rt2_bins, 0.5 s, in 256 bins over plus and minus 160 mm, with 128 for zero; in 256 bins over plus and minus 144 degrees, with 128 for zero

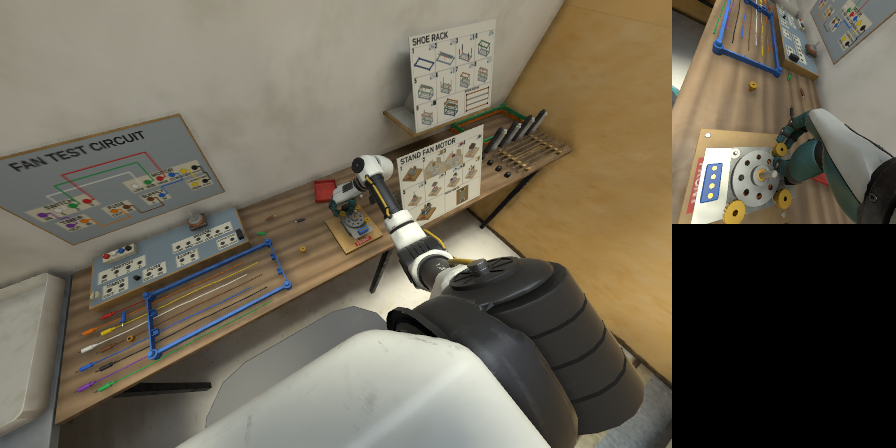R 489 -310 895, -1 -1 -100, 48 88 -2, 21, tips 15 31 124, 23 67 125, 6 66 125, -10 43 56, -22 42 51. Base. Head -29 55. Camera 54 -38 1553, 50 -28 -82, -49 -87 0

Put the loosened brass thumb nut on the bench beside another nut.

0 128 128 128 128 128 108 193 128 126 128 128 128 128 129 129 128 129 126 133 128 126 132 128 128 128 128 128
